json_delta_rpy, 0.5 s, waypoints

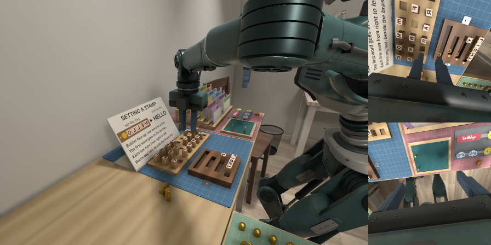R 331 -118 232, 0 0 -100, 0 -100 0, 110. L 471 228 136, -1 0 -100, -100 10 1, 26. Base. Camera 281 717 387, 35 -84 -40, -92 -38 -1

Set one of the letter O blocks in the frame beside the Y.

{"right": {"position": {"x": -0.1, "y": -0.1, "z": -0.3}, "rotation": {"roll": 0.0, "pitch": 0.1, "yaw": 0.0}}, "left": {"position": {"x": 93.0, "y": 21.9, "z": -23.7}, "rotation": {"roll": 0.1, "pitch": -0.6, "yaw": 0.0}}, "base": {"forward": -0.1, "left": 0.0, "turn_left": 0.0}}
